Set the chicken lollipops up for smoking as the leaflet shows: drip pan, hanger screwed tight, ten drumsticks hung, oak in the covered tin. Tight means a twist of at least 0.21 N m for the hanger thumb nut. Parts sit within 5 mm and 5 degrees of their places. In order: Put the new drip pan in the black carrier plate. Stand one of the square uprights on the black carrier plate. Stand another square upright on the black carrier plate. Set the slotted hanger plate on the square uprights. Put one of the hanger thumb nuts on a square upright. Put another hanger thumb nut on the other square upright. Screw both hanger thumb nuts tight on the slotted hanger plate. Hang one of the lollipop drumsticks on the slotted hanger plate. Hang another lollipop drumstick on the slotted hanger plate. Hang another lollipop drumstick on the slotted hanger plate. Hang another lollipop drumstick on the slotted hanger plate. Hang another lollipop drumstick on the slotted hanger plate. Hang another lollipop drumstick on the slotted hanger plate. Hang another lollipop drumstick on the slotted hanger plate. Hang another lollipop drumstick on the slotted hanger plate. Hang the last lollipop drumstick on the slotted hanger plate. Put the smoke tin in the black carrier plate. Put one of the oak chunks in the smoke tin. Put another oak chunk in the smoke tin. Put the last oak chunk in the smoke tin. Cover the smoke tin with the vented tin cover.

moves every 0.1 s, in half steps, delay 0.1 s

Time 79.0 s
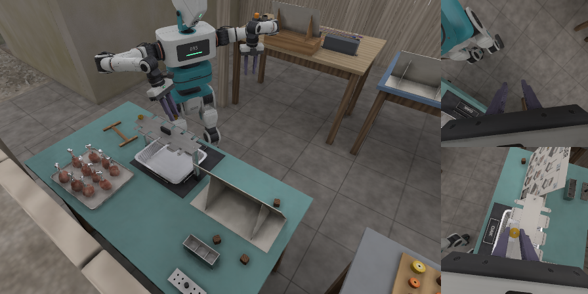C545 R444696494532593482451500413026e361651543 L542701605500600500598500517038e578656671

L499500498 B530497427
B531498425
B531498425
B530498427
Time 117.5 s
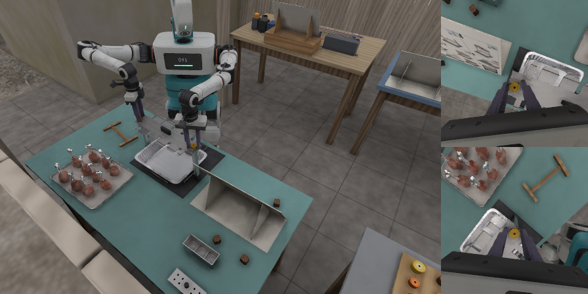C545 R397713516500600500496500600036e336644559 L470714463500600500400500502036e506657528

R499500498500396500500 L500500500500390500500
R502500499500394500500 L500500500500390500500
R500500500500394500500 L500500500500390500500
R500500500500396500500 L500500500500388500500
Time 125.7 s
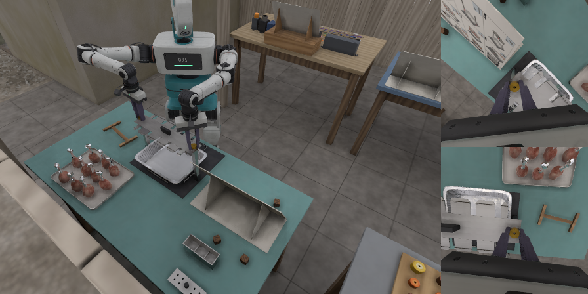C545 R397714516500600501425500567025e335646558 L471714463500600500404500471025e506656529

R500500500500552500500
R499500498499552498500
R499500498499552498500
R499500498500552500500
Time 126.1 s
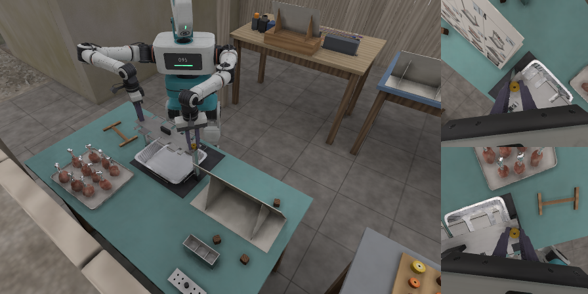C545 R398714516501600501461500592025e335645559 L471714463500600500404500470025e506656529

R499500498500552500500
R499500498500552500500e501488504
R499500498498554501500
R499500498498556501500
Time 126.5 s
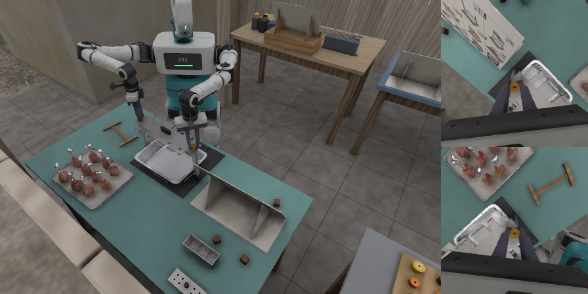C545 R397714516501600500493500600025e335644559 L471714463500600500405500470025e506656529

R500500500500552500500
R500500500500532500500
hold
hold
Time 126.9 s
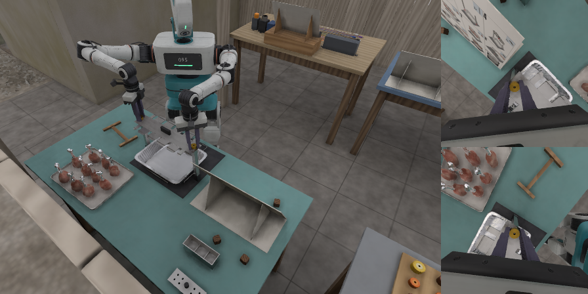C545 R397714516500600500521500598027e336643559 L471714463500600500405500470025e506656529

R500500500500502500510
R500500500500502500509
hold
hold
R500500500500494500500
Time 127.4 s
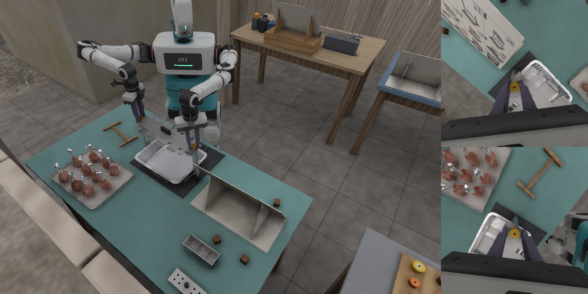C545 R397714516500600500522500598037e336643559 L471714463500600500405500470025e506656529

R500500500500458500500
R500500500500418500500
R500500500500400500500
R500500500500398500500e499508498
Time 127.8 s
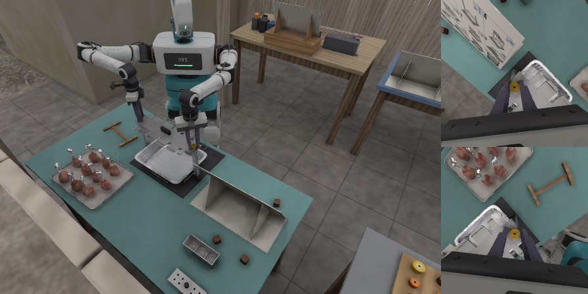C545 R397714516501600500480500598036e335644559 L471714463500600500405500470025e506656529

R500500500500398500500
R500500500500396500500
R500500500500396500500
R498500501500398500500e499510496
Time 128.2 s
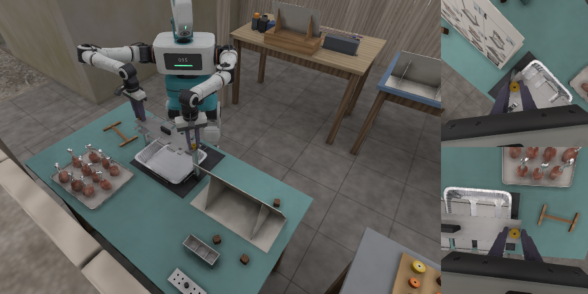C545 R397714516500600501412500547036e335648558 L471714463500600500405500470025e506657529

R500500500500398500500
R500500500500404500500
R500502500500440500500
hold
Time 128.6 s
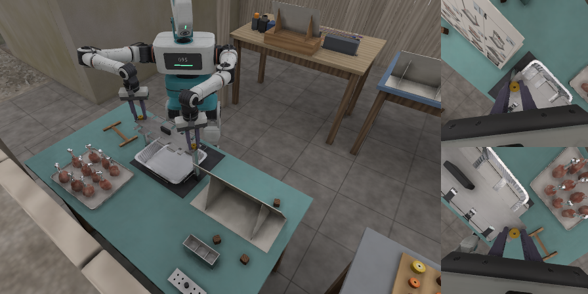C545 R397714516500600501401500487036e335649557 L471714463500600500405500470025e506656529

hold
hold
R500500500500500500464
hold
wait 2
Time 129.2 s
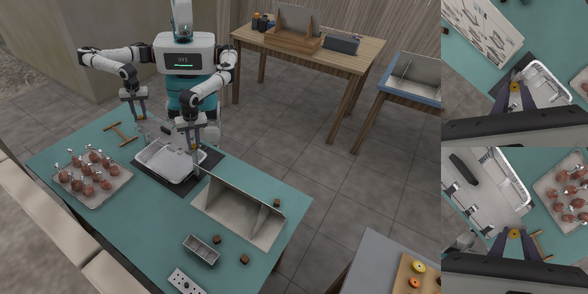C545 R397714516500600501401500483036e335650557 L471714463500600500405500470025e506656529

hold
hold
R500500500500512500500
R500500500500532500500e501488504
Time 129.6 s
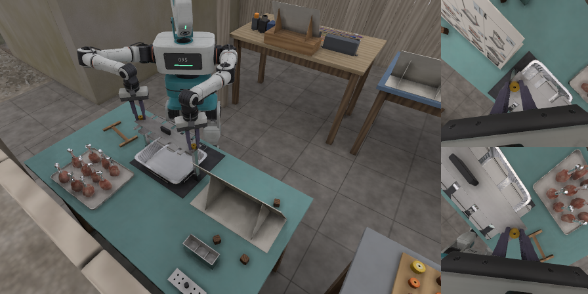C545 R397714516500600501401500484026e335650557 L471714463500600500405500470025e506656529

R500500500500546500500
R500500500500552500500
R500500500500488500500
hold
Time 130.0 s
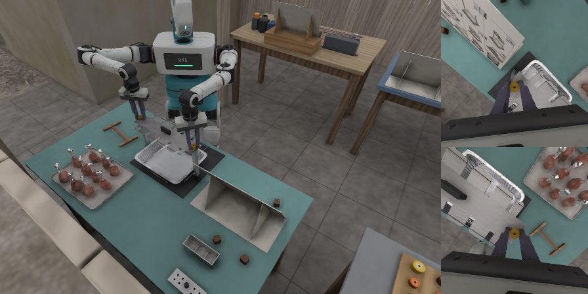C545 R397714516500600501401500511027e335648558 L471714463500600500405500470025e506656529

hold
R500500500 L500500500
hold
R500500500500506500500
R500500500500526500500
R500500500500542500500
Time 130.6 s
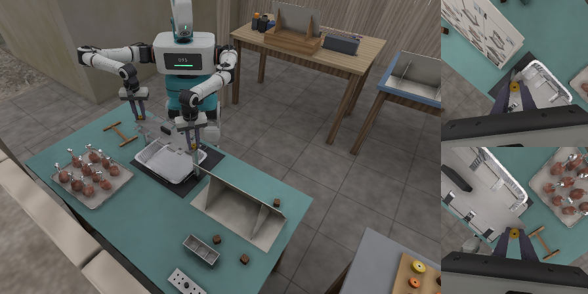C545 R397714516500600501400500498025e335649557 L471714463500600500405500470025e506656529

R500500500500490500500
hold
hold
hold
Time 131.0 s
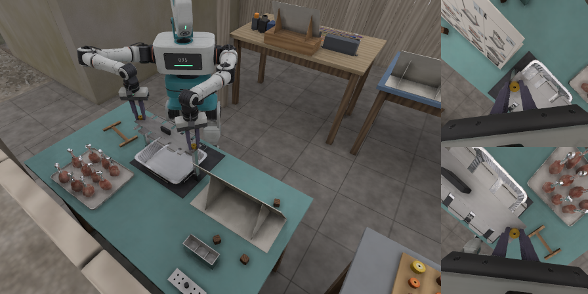C545 R397714516500600501400500500026e335649557 L471714463500600500405500470025e506656529

hold
R500500500500500500514 L500500500500500500513
hold
hold
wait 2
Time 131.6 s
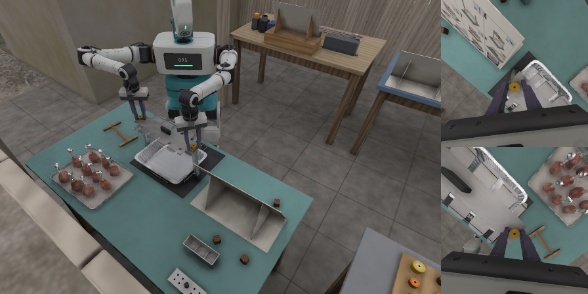C545 R397714516500600501400500499039e335649557 L471714463500600500405500470038e506656529

hold
R500496500 L500496500
R497480500 L501478502
R493464497500502500500 L504462509
R474464491500504500500 L517462527
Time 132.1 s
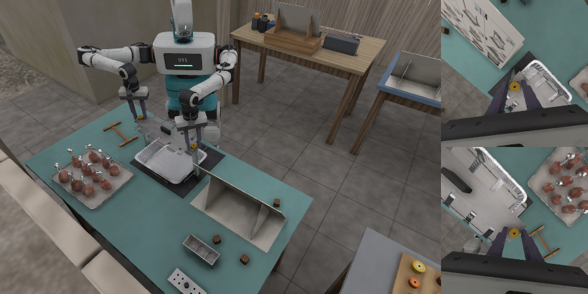C545 R397712516500600501400500499039e335649558 L471712463500600500405500470038e506656529

R451474486500506500500 L533472547
R432488479500508500500 L544482567
R417498475500510500500 L552490581
R404502472500512500500e471508535 L557494592
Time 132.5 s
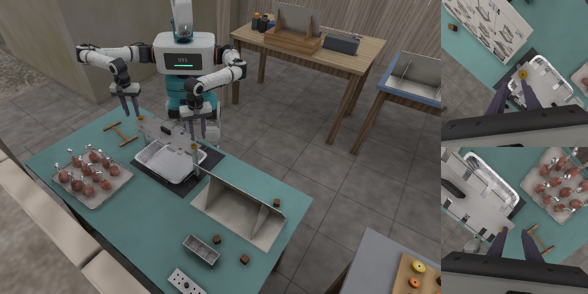C545 R385706512500600501400500505039e330650564 L478705475500600499405500470038e530652532

R392500468498512501500 L564492602
R385498466498512501500 L569490608
R384500464500514503500 L571490609
R384508464500514503500 L569492608
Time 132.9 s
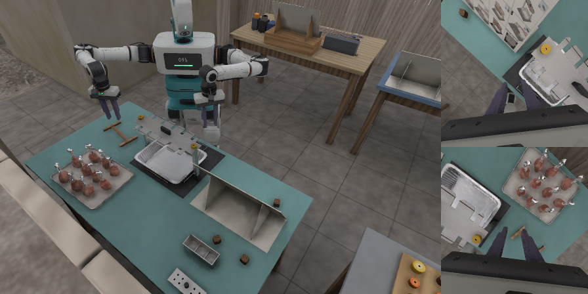C545 R364706506501600500401501513039e325651569 L491703494500600499405500470038e549652540

R384516464500514503500 L569492608
R391536467498514501500 L568492607e576502576
R403558470498514501500 L565492603
R422580476500514503500 L555494589
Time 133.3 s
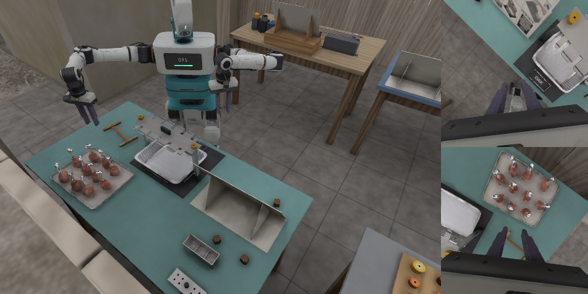C545 R337712498501600501403501525039e323656570 L507701521500600499405499470038e572654560

R447594481500512503500 L542496563
R469588487498508501500e499520496 L523498536
R487566495498506501500e498512501 L508498514
R497538495e498512504
